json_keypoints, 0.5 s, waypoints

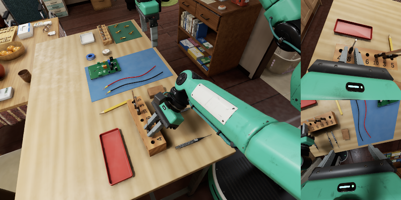R 520 -459 277, 0 0 -100, 0 -100 0, 110. L 622 -193 87, 70 7 -71, 10 -100 -1, 21. Camera 670 88 583, -14 -63 -77, -95 31 -8
{"right": {"points": [520.7, -458.9, 396.6, 520.3, -393.7, 276.7, 520.5, -523.7, 276.5]}, "left": {"points": [537.7, -201.4, 171.6, 623.9, -213.1, 86.5, 620.0, -172.5, 86.7]}}

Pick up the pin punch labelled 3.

{"right": {"points": [520.0, -458.3, 396.2, 519.6, -393.1, 276.3, 519.7, -523.1, 276.1]}, "left": {"points": [537.7, -201.4, 175.6, 622.9, -202.8, 90.5, 621.0, -182.9, 90.7]}}
